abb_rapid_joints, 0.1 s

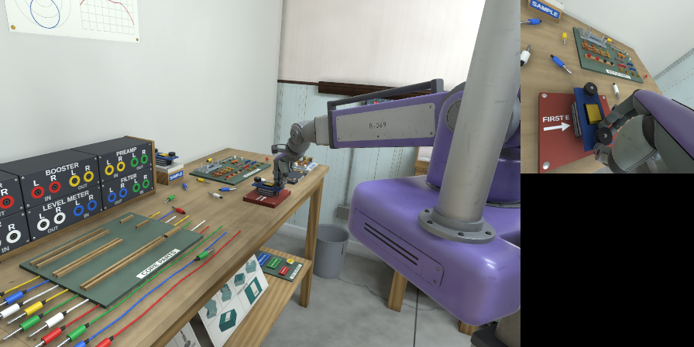R joints -7 75 47 -9 -39 15, 666 72 65, -1 1 -100, 100 -5 -1, 17, tips 15 32 122, 24 65 123, 7 64 123, -8 28 64, -17 31 56. Torso joints 701. Base. Camera -312 568 466, 87 -37 -32, -38 -92 5
MoveAbsJ [-6.8,75.2,46.6,-8.6,-39.3,14.5], vmax, fine, tool0;
g_MoveTo 17.4;
Set_thumb [14.8,31.7,121.8];
Set_index [23.6,64.7,122.8];
Set_middle [6.7,63.6,122.8];
Set_ring [-7.6,28.4,64.0];
Set_little [-16.9,31.1,56.3];
Set_torso [701.2];
Set_base [0.0,0.0,0.0];

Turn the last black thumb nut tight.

MoveAbsJ [-12.6,75.4,61.7,-31.4,-50.9,57.2], vmax, fine, tool0;
g_MoveTo 2.5;
Set_thumb [16.8,47.4,116.6];
Set_index [22.3,56.6,120.7];
Set_middle [6.1,54.7,119.6];
Set_ring [-7.8,28.2,63.5];
Set_little [-16.3,31.0,57.5];
Set_base [0.0,0.1,0.0];
